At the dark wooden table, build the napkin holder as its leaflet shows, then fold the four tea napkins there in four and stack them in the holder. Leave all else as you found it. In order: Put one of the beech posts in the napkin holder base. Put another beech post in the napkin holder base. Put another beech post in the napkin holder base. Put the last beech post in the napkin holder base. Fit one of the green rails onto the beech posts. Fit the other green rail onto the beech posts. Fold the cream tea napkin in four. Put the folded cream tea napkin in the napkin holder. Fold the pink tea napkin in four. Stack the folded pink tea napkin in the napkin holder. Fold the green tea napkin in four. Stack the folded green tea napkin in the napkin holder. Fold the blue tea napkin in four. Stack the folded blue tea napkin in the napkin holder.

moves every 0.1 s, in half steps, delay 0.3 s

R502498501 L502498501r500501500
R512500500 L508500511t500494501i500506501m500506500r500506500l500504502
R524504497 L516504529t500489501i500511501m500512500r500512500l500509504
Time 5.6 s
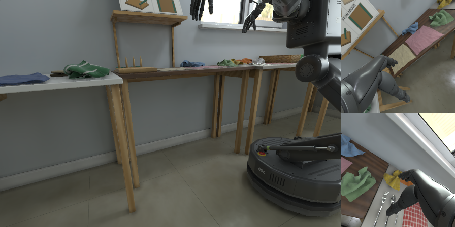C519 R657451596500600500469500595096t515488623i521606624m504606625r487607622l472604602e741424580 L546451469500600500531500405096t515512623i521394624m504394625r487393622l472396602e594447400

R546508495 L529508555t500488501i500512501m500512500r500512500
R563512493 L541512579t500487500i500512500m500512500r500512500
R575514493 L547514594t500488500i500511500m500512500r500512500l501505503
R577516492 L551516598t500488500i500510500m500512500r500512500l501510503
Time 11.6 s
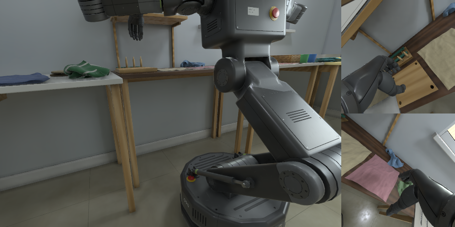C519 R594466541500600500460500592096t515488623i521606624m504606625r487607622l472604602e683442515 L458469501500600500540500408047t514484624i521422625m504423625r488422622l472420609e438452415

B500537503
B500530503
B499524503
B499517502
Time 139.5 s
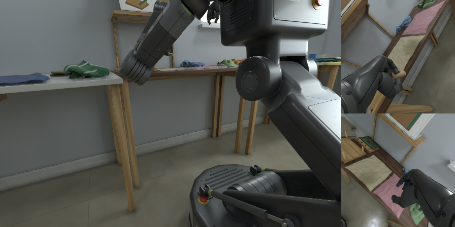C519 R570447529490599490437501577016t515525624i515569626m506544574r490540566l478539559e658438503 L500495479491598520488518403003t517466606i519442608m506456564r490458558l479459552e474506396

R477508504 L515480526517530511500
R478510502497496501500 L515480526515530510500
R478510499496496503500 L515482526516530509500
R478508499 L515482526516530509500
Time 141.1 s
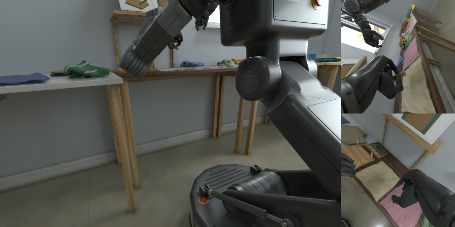C519 R552455531485597483428501570016t515525624i515569626m506544574r490540566l478539559e646443507 L511484501500578563419537454003t517467607i519442608m506456564r490458558l479459552e472502404

R478508499499496502500 L513500523520528509500
R479508497499496502500 L513500523519526511500
R478508499498496504500 L514502521519526511500e523508529
R478508499498496504500 L514504521519528511500
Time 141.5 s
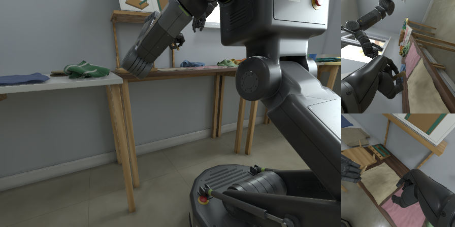C519 R547457531484597480426502568016t515525624i515569626m506544574r490540566l478539559e643444508 L514484506508570571410536474003t517467607i519442608m506456564r490458558l479459552e474502407

R478508499498496504500 L515504522520528509500
R479508497497496501500 L513504523520528509500
R477508496496496503500 L514506521521528511500
R478508499498496504500 L513506523521528511500
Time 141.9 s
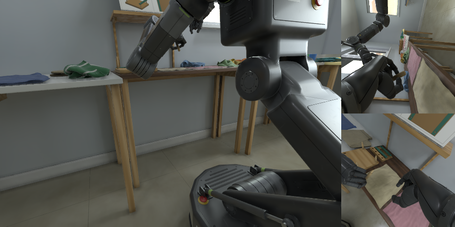C519 R543459531483596479425501566016t515525624i515569626m506544574r490540566l478539559e639446508 L517485511517561577405532495003t517467607i519442608m506456564r490458558l479459552e477503411

R478508499498496504500 L513506523519526511500
R478508499499496502500 L513504523520526509500
R478508499499496502500 L513506523519526511500
R478508499499496502500 L513504523519528511500
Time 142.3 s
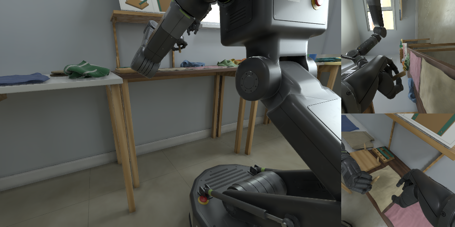C519 R539461531482596476423502564016t515525624i515569626m506544574r490540566l478539559e636447508 L519486516527552581405525517003t517467607i519442608m506456564r490458558l479459552e480502417

R478508499498496504500 L513506523519528511500
R478508499496496503500 L513506523519528511500
R479510497496496503500 L513506523519528511500
R480508498499496502500 L512504520518524510500
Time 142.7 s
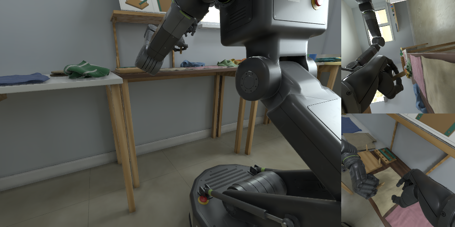C519 R534463531482595475421501561016t515525624i515569626m506544574r490540566l478539559e632448508 L522487520539544581408515536003t517467607i519442608m506456564r490458558l479459552e483500424

R485506499499498502500 L509502516514520508500t501496498
R489502499499498502500 L508500511509514505500
hold
L503498499502502501500
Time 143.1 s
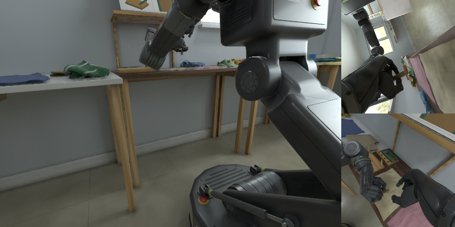C519 R530465531481594472419501559016t515525624i515569626m506544574r490540566l478539559e629449508 L525488525551536578415504553003t517467607i519442608m506456564r490458558l479459552e486495431

hold
L499498497
hold
hold
hold
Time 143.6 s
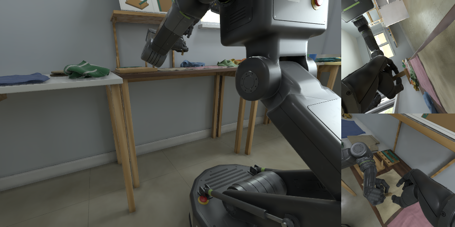C519 R528466531481594472419501559016t515525624i515569626m506544574r490540566l478539559e627450508 L526488526555534576419500559003t518466606i519442608m506456564r490458558l479459552e487493434

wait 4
R500502496503500504500
R502508492504502505500
R503516490505504507500
R502522488506504510500
R500526487505502507500
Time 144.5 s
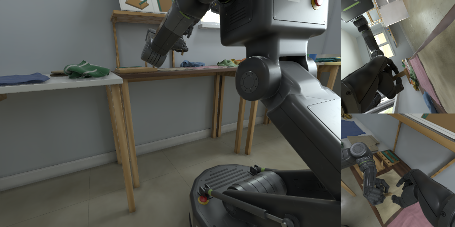C519 R528466531480594473419500559016t515525624i515569626m506544574r490540566l478539559e628450508 L526488526555534576419500559003t518466606i519442608m506456564r490458558l479459552e487493434

R498526487504502505500
R495526488
R492528489
R491528491
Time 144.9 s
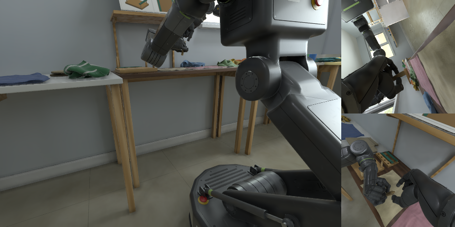C519 R528471529475594476420494560016t515525624i515569626m506544574r490540566l478539559e632454508 L526488526555534576419500559003t518466606i519442608m506456564r490458558l479459552e487493434

R493526492
R495520493
R497514494
R497506496
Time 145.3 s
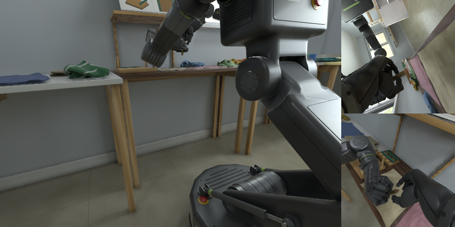C519 R527476528474594477421493561016t515525624i515569626m506544574r490540566l478539559e632457508 L526488526555534576419500559003t518466606i519442608m506456564r490458558l479459552e487493434

R499502497
hold
hold
R502498496t500505500i500494500
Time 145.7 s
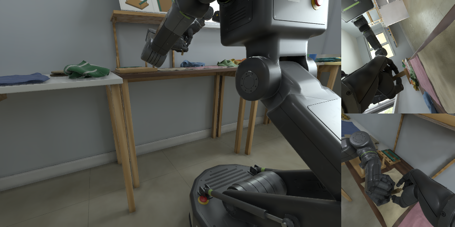C519 R526479527474594477421493561016t515525624i515569626m506544574r490540566l478539559e632459508 L526488526555534576419500559003t518466606i519442608m506456564r490458558l479459552e487493434

hold
Rt500505500i500493500
Rt500504500i501493500
Rt500504500i501493500
Rt500504500i501493500
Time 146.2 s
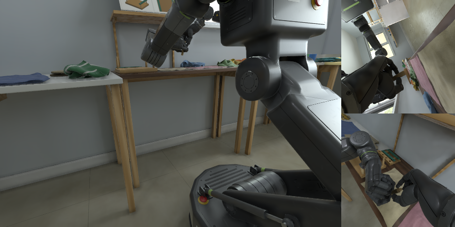C519 R526479527474594477421493561009t515529624i515564626m506543574r490540566l478539559e632459508 L526488526555534576419500559003t518466606i519442608m506456564r490458558l479459552e487493434

Rt500501500i500497499
Rt500505498i501494497m500500499r500500499l500500499
Rt501509497i502490496m500500497r500500497l501500497
Rt501511497
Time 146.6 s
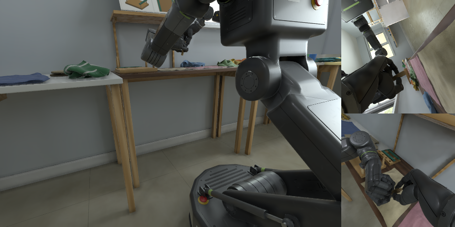C519 R526479527474594477421493561004t515532625i516558627m506543574r490540566l478539559e632459508 L526488526555534576419500559003t518466606i519442608m506456564r490458558l479459552e487493434

R499496497t501510497i502490497m500500497r500500497l501501497
Rm500500497r500500497
Rm500500497r500500497l500500498
Rm500500497r500500497l500500498
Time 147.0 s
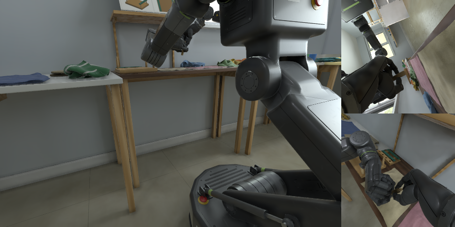C519 R526479527474594477421493561003t515533624i516557626m506544571r490540564l479539557e632459508 L526488526555534576419500558003t518466606i519442608m506456564r490458558l479459552e487493434

hold
Rt500506499i500493498m500500497r500501497l500501498
Rt501503499i500495498r500501498
Rr499502500l500501500
Rm500500501
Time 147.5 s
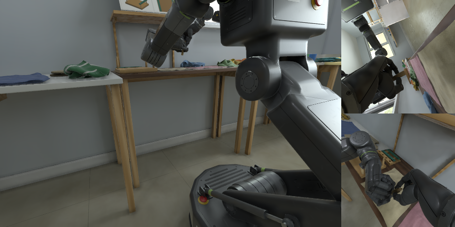C519 R526479527474594477421493561003t515533624i517557626m506544567r490540559l479540554e632459508 L526488526555534576419500558003t518466606i519442608m506456564r490458558l479459552e487493434

Rt500505499i500496499l500500501
hold
hold
hold
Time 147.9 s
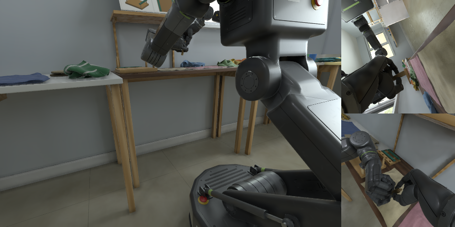C519 R526479527474594477421493561004t515531624i516557625m506544566r490542559l478541553e632459508 L526488526555534576419500558003t517466606i519442608m506456564r490458558l479459552e487493434

Rt501505499i501494498r500500501l501500501
hold
hold
hold
hold
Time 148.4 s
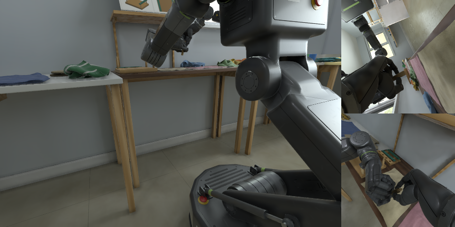C519 R526479527474594477421493561004t515532624i516557626m506544567r490542560l478541554e632459508 L526488526555534576419500559003t518466606i519442608m506456564r490458558l479459552e487493434

Rt501506498r500500499l500500499
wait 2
Ri501494498m500500499r500500499
Rt501506499
hold
Rt501507498l500500499
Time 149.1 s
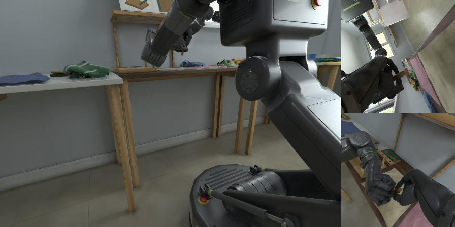C519 R526479527474594477421493561003t515532624i516557626m506544567r490542559l478541554e632459508 L526488526555534576419500559003t518466606i519442608m506456564r490458558l479459552e487493434

Ri501493498r500501499
Rm500501499
hold
R502496496t500507498m500500499r500500499
Rt500508498m500500499l501501499
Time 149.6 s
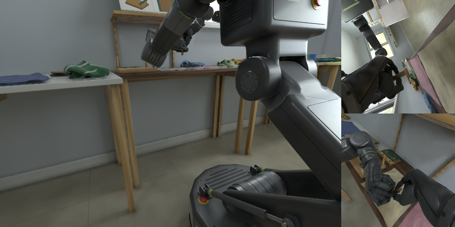C519 R526479527474594477421493561003t515532624i516557626m506544566r490542558l478541553e632459508 L526488526555534576419500559003t518466606i519442608m506456564r490458558l479459552e487493434

Ri501492497
Rt501508498m500500499
hold
hold
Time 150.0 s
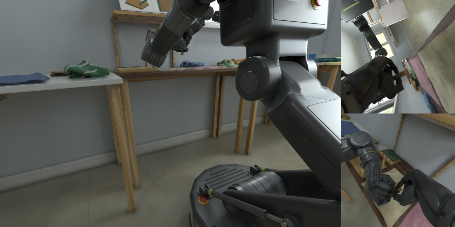C519 R526479527474594477421493561003t515532624i516557626m506545565r490542557l478541552e632459508 L526488526555534576419500559003t517466606i519442608m506456564r490458558l479459552e487493434

Lt501498499i500502499
Lt501500500i500501500
Lt500501500i500499500
Rm500500499r500501499 Lt500502500i500498500
Rl500500499 Lt500503500
Rt501509498 Lt500503500i500497500
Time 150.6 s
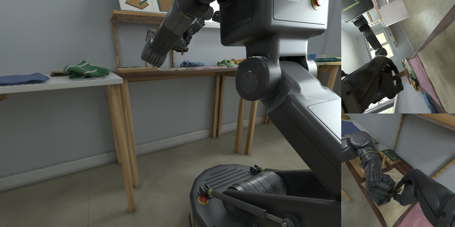C519 R526479527474594477421493561003t515532624i516557625m506545564r490542557l479542552e632459508 L526488526555534576419500558003t518466606i518442608m506456564r490458558l479459552e487493434

Lt499508501i499491500m500501504r500500502l500500502
Ri501491497 Lt499509500i498489499m500500506r500500504l500501503
Lt499506500m500501507r500501503
Lm500500505
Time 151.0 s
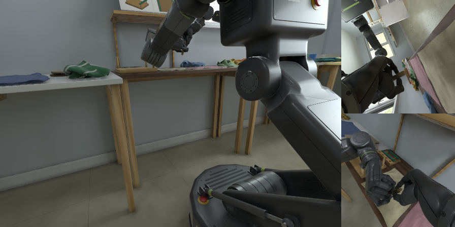C519 R526479527474594477421493561003t515532624i516557625m506545563r490543556l478542551e632459508 L526488526555534576419500558007t518470606i518439608m506456564r490458558l479459552e487493434

Rt501510497 Li500499500m500500504r500500502l500500502
Lr500500502
hold
Lr500500502l500500502
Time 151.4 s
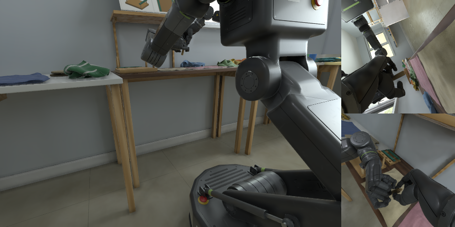C519 R526479527474594477421493561003t515532624i516557625m506545563r490543556l478542551e632459508 L526488526555534576419500558020t516478607i517428607m506457572r490459561l478460555e487493434

hold
Lr500500502
Ll501500501
R503498499 Lr500501501
R509502509 Lr500501501
R516508520 Ll500501501
